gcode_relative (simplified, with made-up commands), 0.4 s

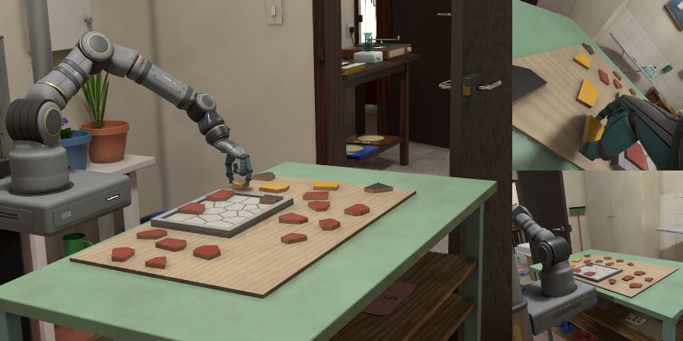R 341 418 35, 3 0 -100, 99 -16 3, 25, tips 13 13 104, 13 66 105, 5 37 58. Base. Camera 1463 -1305 552, -51 83 -23, 85 52 -4

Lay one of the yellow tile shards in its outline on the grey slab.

G91 G1 X56.4 Y-48.2 Z25.2 A-0.1 B0.2 C-1.3 S10.1
M100 (middle) 0.0 0.0 -1.5
